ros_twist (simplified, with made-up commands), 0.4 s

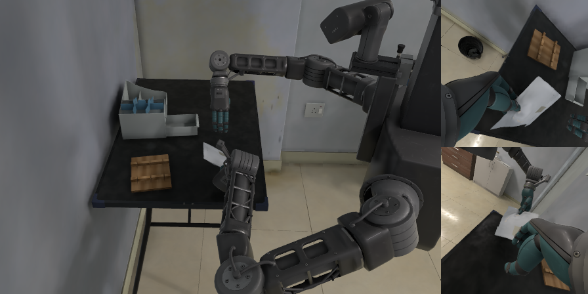R 575 -237 910, -7 2 -100, -31 95 4, 45, tips 15 17 124, 21 77 125, 4 77 125, -13 77 122. L 491 -35 888, 16 -91 -38, -43 -41 80, 0, tips 16 -43 125, 22 -54 127, 4 -48 126, -13 -47 122. Base. Camera 175 897 1737, 27 -74 -61, -94 -35 2

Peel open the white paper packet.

right_twist: {linear: {x: 0.000, y: 0.000, z: 0.000}, angular: {x: 0.00, y: 0.00, z: 0.00}}
right_gripper: {position: 0.046}
right_thumb: {thumb_x: 0.000, thumb_y: 0.000, thumb_z: 0.000}
right_index: {index_x: 0.000, index_y: 0.000, index_z: 0.000}
right_middle: {middle_x: 0.000, middle_y: 0.000, middle_z: 0.000}
right_ring: {ring_x: 0.000, ring_y: 0.000, ring_z: 0.000}
left_twist: {linear: {x: -0.053, y: -0.023, z: -0.095}, angular: {x: -0.46, y: 0.31, z: 0.43}}
left_gripper: {position: 0.000}
left_thumb: {thumb_x: 0.000, thumb_y: 0.000, thumb_z: 0.000}
left_index: {index_x: 0.000, index_y: 0.000, index_z: 0.000}
left_middle: {middle_x: 0.000, middle_y: 0.000, middle_z: 0.000}
left_ring: {ring_x: 0.000, ring_y: 0.000, ring_z: 0.000}
cmd_vel: {linear: {x: 0.000, y: 0.000}, angular: {z: 0.000}}
